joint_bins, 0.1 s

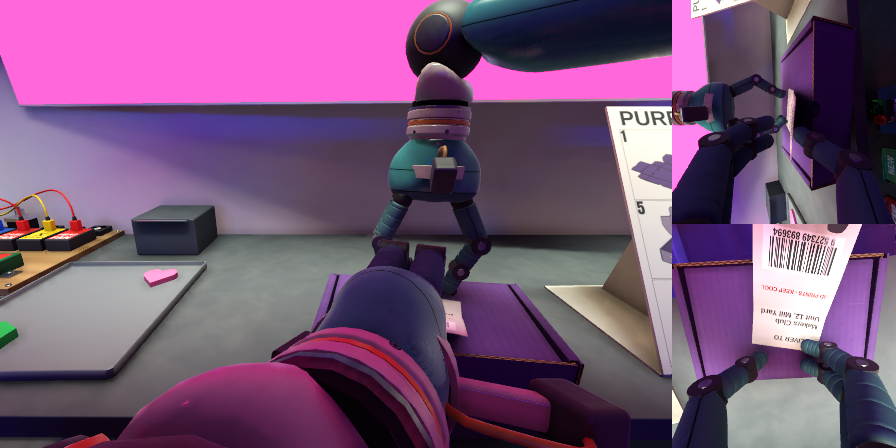R joints 90 39 -72 75 92 -88 -29, 526 -98 84, -9 3 -100, 13 99 2, 36, tips 0 -27 146, 12 26 147, -12 26 146. L joints 26 12 -54 127 -30 -71 44, 416 -58 110, 89 -35 -30, -29 10 -95, 20, tips 0 18 145, 12 -19 147, -12 -19 146. Torso joints 471. Base. Head 0 17. Camera 200 -1 247, 96 0 -29, 0 -100 0

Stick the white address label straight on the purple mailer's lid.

128 128 128 128 128 128 128 78 128 128 128 128 128 128 128 129 129 135 145 146 139 168 122 119 39 128 128 128 128 128 128 128 128 128 128 128 128 128 128 128
